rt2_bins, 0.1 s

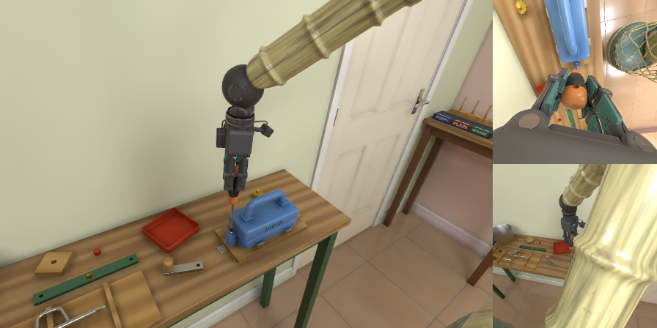R 658 -155 1100, 2 2 -100, -86 51 -1, 32. Base. Camera 191 196 1514, 65 -54 -53, -60 -80 7

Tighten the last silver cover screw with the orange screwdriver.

0 129 129 131 128 128 129 202 128 128 128
